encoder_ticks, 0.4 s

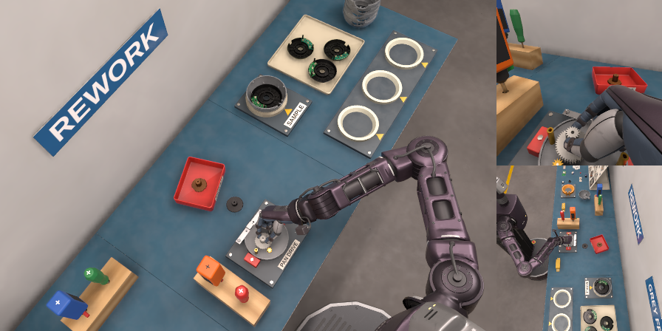R joints 74 57 -91 123 46 -38 90, 462 -49 75, -7 61 -79, 99 12 0, 5, tips 13 26 104, 13 49 106, 6 38 54, -8 35 48, -19 35 43. Torso joints 591. Base. Camera 254 180 1177, 31 -29 -91, -76 -65 -4
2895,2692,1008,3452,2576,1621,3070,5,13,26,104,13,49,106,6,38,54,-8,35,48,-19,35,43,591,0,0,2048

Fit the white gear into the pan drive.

2870,2687,1008,3440,2549,1631,3075,0,13,35,102,14,41,103,5,38,54,-8,35,49,-18,34,44,591,0,0,2048
